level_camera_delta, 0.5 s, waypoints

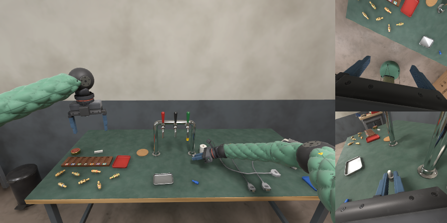R 180 696 902, -85 45 27, 30 0 95, 15. L -324 324 611, 0 100 0, 98 0 22, 110. Camera 1554, 0 37 93, 100 0 0

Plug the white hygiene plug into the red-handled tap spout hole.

R368440502500563500495 L499500500500500500500
